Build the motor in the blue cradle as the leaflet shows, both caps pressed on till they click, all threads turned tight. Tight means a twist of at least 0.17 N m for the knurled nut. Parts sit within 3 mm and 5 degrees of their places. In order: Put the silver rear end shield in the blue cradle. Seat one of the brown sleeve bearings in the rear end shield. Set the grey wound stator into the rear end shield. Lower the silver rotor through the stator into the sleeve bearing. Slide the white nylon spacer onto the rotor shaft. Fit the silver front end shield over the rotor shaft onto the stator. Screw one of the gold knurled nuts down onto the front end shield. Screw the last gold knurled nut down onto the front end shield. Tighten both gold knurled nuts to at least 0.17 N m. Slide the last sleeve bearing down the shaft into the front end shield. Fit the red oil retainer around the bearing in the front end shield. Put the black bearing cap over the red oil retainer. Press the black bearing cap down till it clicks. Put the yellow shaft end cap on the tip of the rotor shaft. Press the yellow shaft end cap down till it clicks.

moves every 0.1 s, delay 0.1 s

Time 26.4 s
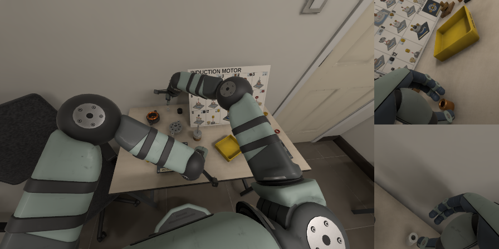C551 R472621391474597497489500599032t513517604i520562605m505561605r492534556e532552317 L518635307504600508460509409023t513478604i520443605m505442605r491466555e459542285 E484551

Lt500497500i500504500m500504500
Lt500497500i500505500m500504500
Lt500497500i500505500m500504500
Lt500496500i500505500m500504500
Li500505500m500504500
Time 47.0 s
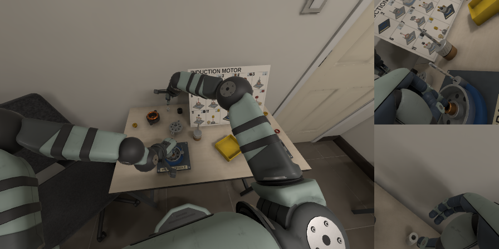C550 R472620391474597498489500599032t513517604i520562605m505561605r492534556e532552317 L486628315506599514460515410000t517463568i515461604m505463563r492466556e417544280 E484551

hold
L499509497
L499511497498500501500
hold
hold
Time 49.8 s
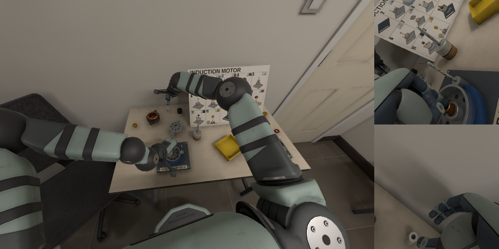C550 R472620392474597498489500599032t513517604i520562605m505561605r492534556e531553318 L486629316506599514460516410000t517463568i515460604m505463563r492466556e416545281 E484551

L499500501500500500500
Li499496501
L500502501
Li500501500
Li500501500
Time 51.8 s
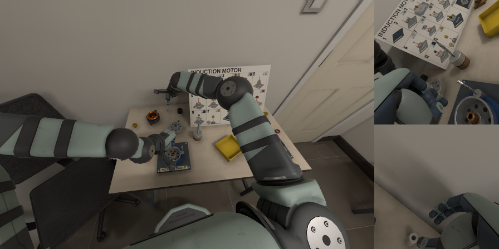C550 R472620391474597498489500599032t513517604i520562605m505561605r492534556e532552317 L486611315506599514460516410000t517463568i515460604m505463563r492466556e416532271 E484551

hold
L501500499
Li500501500
Lt500499506i499494502m500500503
Lt499507524i500478504m499496519
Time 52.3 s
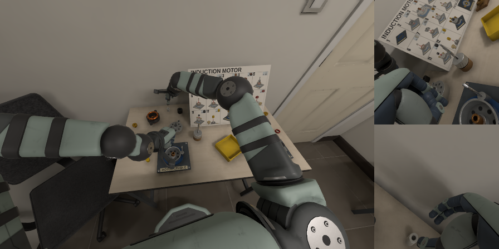C551 R472620391474597497489500599032t513517604i520562605m505561605r492534556e532552317 L486611315506599514460515410000t517463568i515460605m505463563r492466556e416532271 E484551

Lt497527535i502463502m499480535
Lt496543528i505460498m500454537
Lt497539513i505471496m501455523
Lt498525501i504485497m501466507
hold
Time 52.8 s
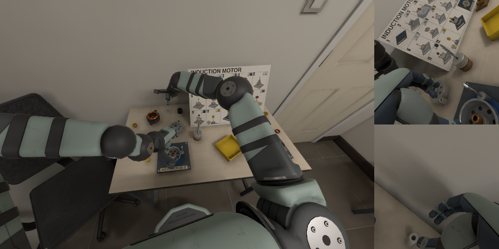C551 R472620391474597498489500599032t513517604i520562605m505561605r492534556e532552317 L486611315506599514460515410075t513504605i519413605m505420606r492466556e416532271 E484551

hold
hold
L500516497498500501500t500495501i500502501m500501500
L500533494496500502500t500491501i500505501m500505500
L501538494496500502500t500489501i500508501m500508500
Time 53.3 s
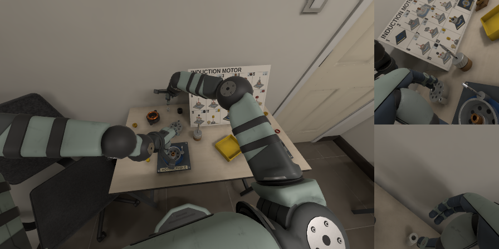C550 R472620391474597498489500599032t513517604i520562605m505561605r492534556e532552317 L486615315505599512460513409081t513507604i520413605m505412606r492466556e417535275 E484551

L501531495497500502500t500489500i500510500m500510500
L500519496t500489500i500510500m500511500
Lt500489500i500509500m500511500
L500500498500500500500t500489500i500509500m500511500
Lt500489500i500509500m500511500
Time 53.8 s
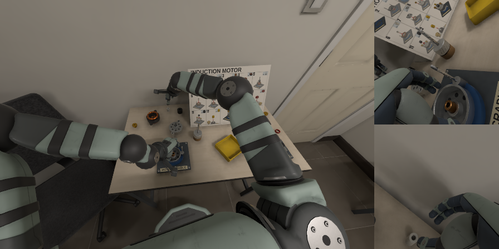C551 R472620391474597498489500599032t513517604i520562605m505561605r492534556e532552317 L486626313503600508460509409049t513490605i520428606m505428606r492466556e420540278 E484551

Lt500490500i500510500m500511500
Lt500497500i500510500m500511500
Lt500497500i500506500m500506500
Li500503499m500501499
Lt500493499i500504499m500502499r500500499
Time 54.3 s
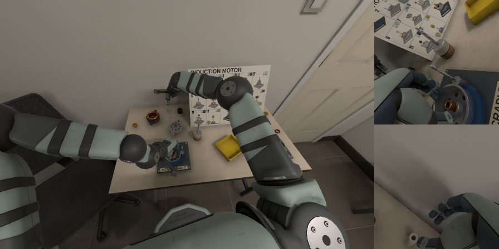C551 R472620391474597498489500599032t513517604i520562605m505561605r492534556e532552317 L486626313503600508460509409026t513480605i520441606m505442606r492466556e420539278 E484551

Lt500499500i500502500m500501500r500500499
Lt500497499i500502500m500502500
Lt500501500i500499500r500500501
Lr500500501
Li500499500
L500500499499500500500
L500500500497500501500
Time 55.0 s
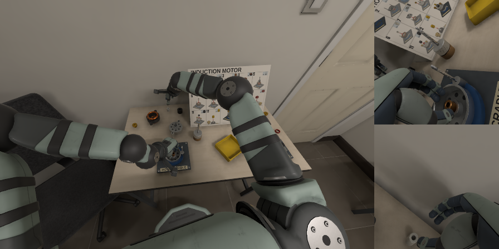C551 R472620391474597498489500599032t513517604i520562605m505561605r492534556e532552317 L486626313503600508460508409021t513477604i520443605m505444605r492466556e420540278 E484551

L500501501496500502500
L500500501
hold
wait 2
Lt500497500i500503500m500503500
Lt500496500i500505500m500504500
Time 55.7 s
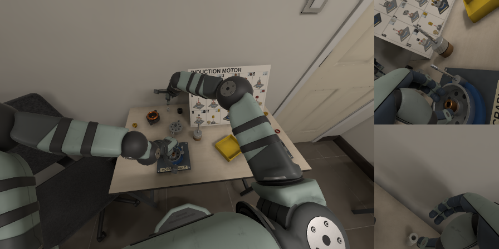C551 R472620391474597498489500599032t513517604i520562605m505561605r492534556e532552317 L486627313501600504460504409021t513477604i520443605m505444605r492466556e420539279 E484551

Lt500496500m500504500
Lt500496500i500505500m500505500
Lt500496500i500505500m500505500
Lt500496500i500505500m500505500
Lt500496500
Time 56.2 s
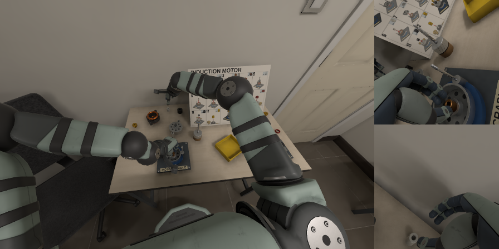C551 R472620391474597498489500599032t513517604i520562605m505561605r492534556e532552317 L486627313501600504460504409008t513471604i520451605m505451605r492466556e420539279 E484551

Lt500497499i500502499m500502499r500500499
Lt501490497i499505498m500505498r500500498
Lt499500500i500501500m500500501r500500499
Lt500494498i500503499m500502499
Lt501488495i499506498m499505497r500500498
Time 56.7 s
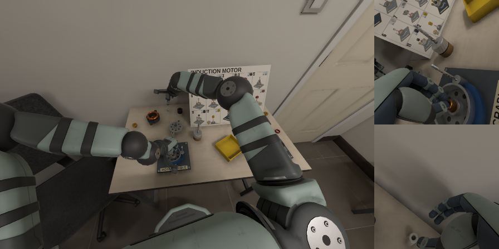C551 R472620391474597498489500599032t513517604i520562605m505561605r492534556e532552317 L486627313501600504460504409000t513465603i519455605m505455605r492466554e420539278 E484551

Lt500501500i500499500m500499500r500500501
Lt500505502i500497501
Lm501497502
L501501499
L501504499
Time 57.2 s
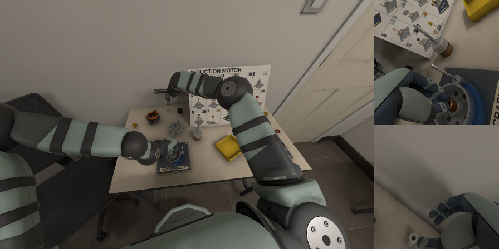C551 R472620391474597498489500599032t513517604i520562605m505561605r492534556e532552317 L486627313501600504460504409001t513467604i520453605m505454605r492466555e420539279 E484551

L501506499
L500506499
L500507498
L499510498
L499511498m500498501
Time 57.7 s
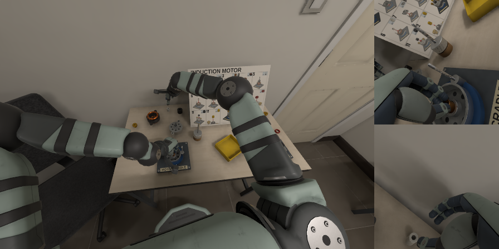C550 R472620391474597498489500599032t513517604i520562605m505561605r492534556e532552317 L486628314502600505460505409001t513468604i520453605m505455604r492466555e420541280 E484551

Lt500501501e498511505
Lm500498502
Lt501495498i500503499m500501500
Lt502487495i499507498m500505498r500500498
L500510498t503483493i498508497m499507497
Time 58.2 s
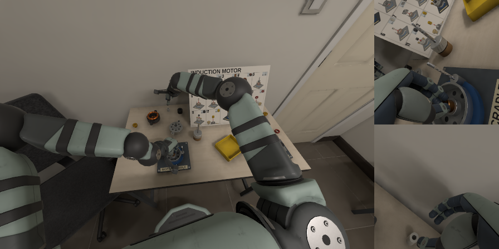C550 R472621391475597498489500599032t513517604i520562605m505561605r492534556e532553318 L486629314502600505460505409000t512467604i520455605m505455604r492466555e420542281 E484551

L499511497498500501500t503482493i498507497r500500497
L499511498
Lt504486494i499507497m500503499r500500498
Lt503488496i499506498m501502500r500500498
Lt503490496i499505498m501501500r500500498
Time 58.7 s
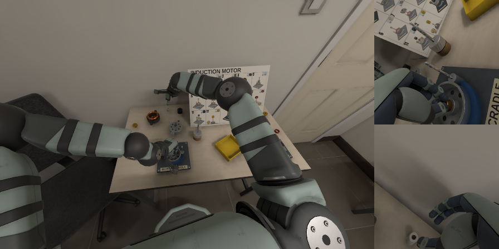C550 R472621392474597498489500599032t513517604i520562605m505561605r492534556e532553318 L486629314501600504460504408000t511465603i520455605m504458602r492466552e420542281 E484551

L499510499t503492497i499504498m500500501r500500498
L499511499t502494498i499503499m500499501r500500498
L499512498t502495498i499502499m500498501r500499498
L499512498t503490497i499504499m500500501
Lt503488496i499506498m500501500r500499499
